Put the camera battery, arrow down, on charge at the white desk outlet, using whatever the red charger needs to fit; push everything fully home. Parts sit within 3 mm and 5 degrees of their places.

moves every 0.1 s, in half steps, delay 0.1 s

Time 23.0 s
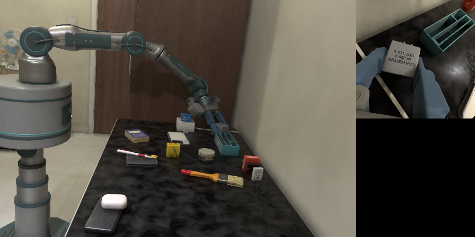C515 R557618624541576451424500436062e448522637

R497498497500500500490
R497498497500500500490
hold
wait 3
R494480501504502501500
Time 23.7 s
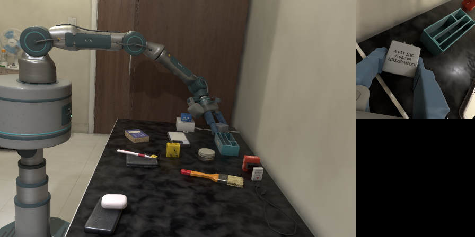C515 R557618624542576451424500436062e448522637

R492458504510506503500
R484438507521510507500
R471432510527514511500
R457432515534516518500
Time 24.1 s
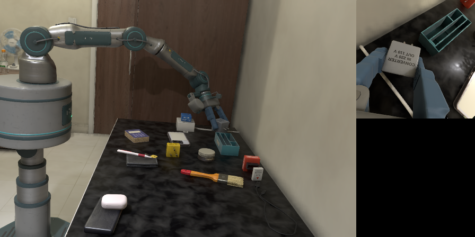C515 R555611625538581455421503439062e447515636

R448438520539518522500
R441446522543518522500
R437454524547516523500
R435458524547514523500
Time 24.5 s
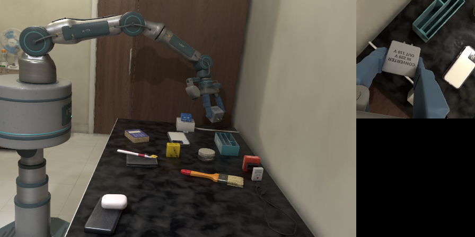C515 R545599629521595475413506451062e445499630

R436460524547514522500
R438462524547514522500
R439464523548514521500
R441466523548514520500
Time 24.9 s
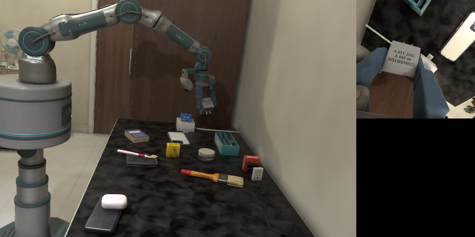C515 R532592635505600507408507462062e442488622

R442468523547514518500
R445472523547516517500
R448476523548516515500
R452484522548518516500
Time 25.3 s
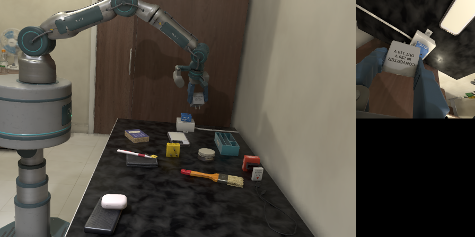C515 R521586640495592540403506475062e439481614

R460494521544518515500
R470508518538516512500
R479520515533514511500
R488528513523512509500
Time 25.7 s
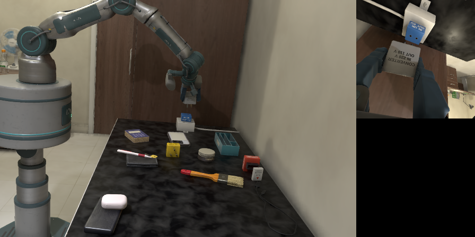C515 R512585645493574567401501489062e439481607

R493530507516510505500
R496516506510506503500
R498502502504502500500
hold
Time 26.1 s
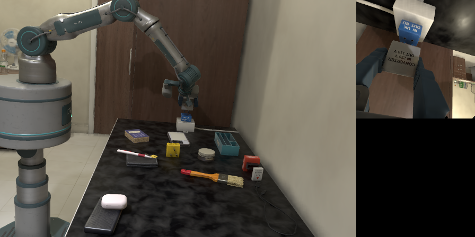C515 R511591647495564577400497496062e442487604

hold
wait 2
R498496502
R498496504
hold
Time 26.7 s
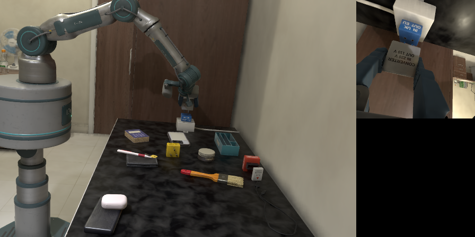C515 R511591647495564577400497496062e442487604

hold
hold
R500502500
R500508500498500498500
R500510500
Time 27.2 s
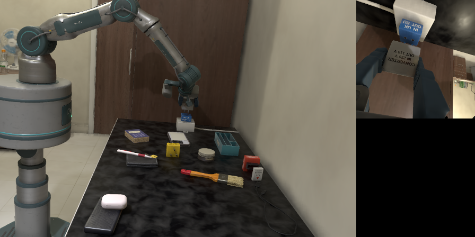C515 R511591647495564577400498496062e442487604

R498506500
R498504500
R498504500
R498504500
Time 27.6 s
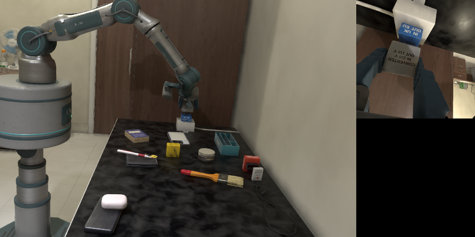C515 R512594647496565576400498496062e443489604

R498504500
R498502500
hold
hold
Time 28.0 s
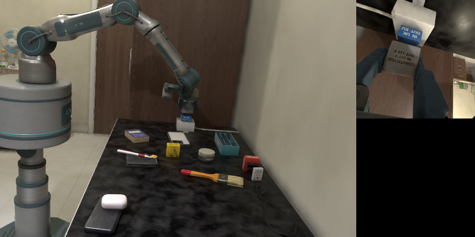C515 R512595647495565576400498496062e443490604

R498504500
R498512500
R496516502
R496516502500500502500
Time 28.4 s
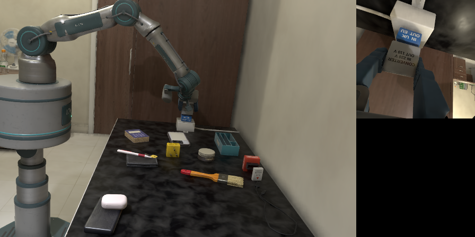C515 R511597647495565576400498496062e443491604

R494516502
R492520502498500504500
R492528502
R490536502496500508500
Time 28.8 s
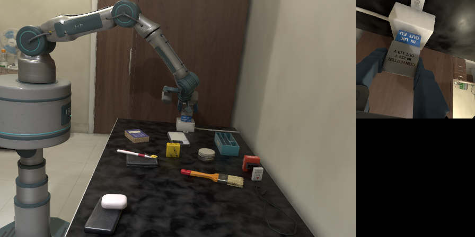C515 R511598647496564576400498496062e444492604

hold
R490536504
R490536504
hold
R490534504
R492522504502500504500
